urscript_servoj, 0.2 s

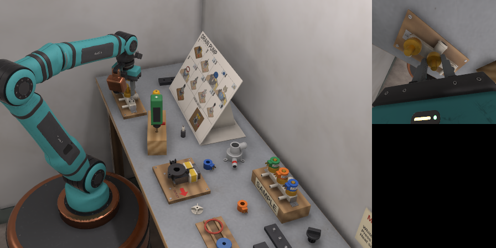R joints -10 -28 133 0 75 168, 362 53 64, 0 -1 -100, 38 -92 0, 34. Camera -685 -1194 1112, 60 53 -60, 67 -74 2
servoj([-0.1799, -0.4832, 2.3196, -0.0057, 1.3053, 2.9282])
rq_move(176)

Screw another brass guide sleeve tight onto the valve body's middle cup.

servoj([-0.1808, -0.4836, 2.3195, -0.0046, 1.3067, 2.9459])
rq_move(151)
